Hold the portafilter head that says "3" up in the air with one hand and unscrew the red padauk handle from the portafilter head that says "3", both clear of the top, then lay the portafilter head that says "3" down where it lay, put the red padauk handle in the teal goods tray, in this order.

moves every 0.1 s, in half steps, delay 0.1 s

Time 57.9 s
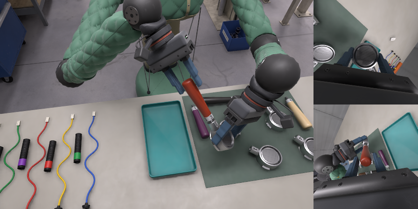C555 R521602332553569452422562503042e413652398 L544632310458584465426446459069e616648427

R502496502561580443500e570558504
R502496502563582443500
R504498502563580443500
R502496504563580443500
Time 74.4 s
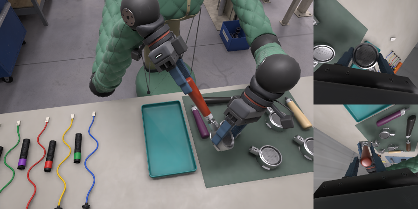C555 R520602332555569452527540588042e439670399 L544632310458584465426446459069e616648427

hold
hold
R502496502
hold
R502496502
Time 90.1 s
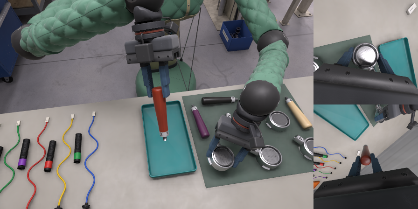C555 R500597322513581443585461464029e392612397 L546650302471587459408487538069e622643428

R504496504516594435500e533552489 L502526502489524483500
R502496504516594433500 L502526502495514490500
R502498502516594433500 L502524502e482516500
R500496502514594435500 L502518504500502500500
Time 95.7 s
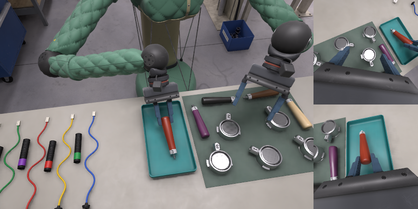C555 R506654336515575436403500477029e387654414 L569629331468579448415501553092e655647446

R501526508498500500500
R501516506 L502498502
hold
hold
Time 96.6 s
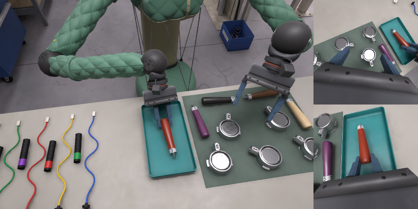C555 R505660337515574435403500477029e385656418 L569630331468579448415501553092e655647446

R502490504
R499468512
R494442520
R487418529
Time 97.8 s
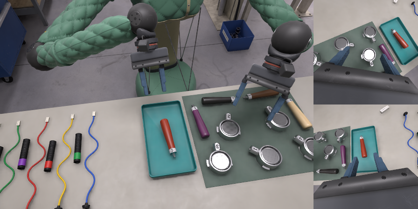C555 R498628349515574435403500477046e381643414 L569630331468579448415501553092e655647446

hold
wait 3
R500496502
hold
hold
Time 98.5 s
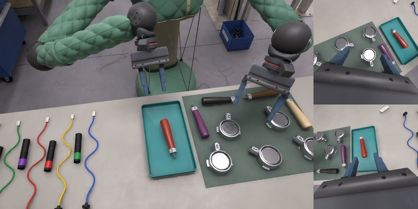C555 R497627349515574435403500477046e381643414 L569630331468579448415501553092e655647446

hold
hold
hold
hold
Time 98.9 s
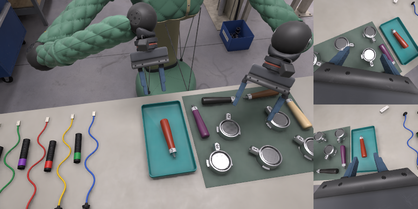C555 R497627349515574435403500477046e381643414 L569630331468579448415501553092e655647446

hold
hold
hold
hold
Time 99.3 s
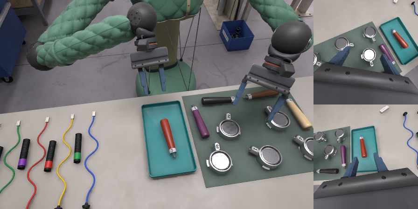C555 R497627349515574435403500477046e381643414 L569630331468579448415501553092e655647446

done
